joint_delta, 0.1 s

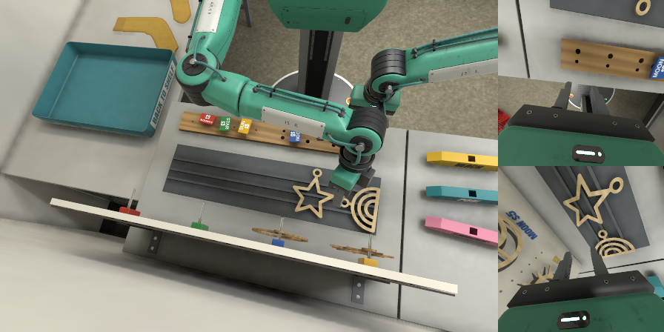R joints 90 1 -87 81 67 -88 13, 646 121 144, 39 0 -92, -84 41 -36, 38. L joints 117 41 -122 135 95 -66 -96, 400 162 95, 1 -1 -100, -5 -100 1, 38. Torso joints 618. Base. Camera 822 23 837, -29 -20 -94, -21 97 -14

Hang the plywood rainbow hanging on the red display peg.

R487477510444553493402500 B500500500
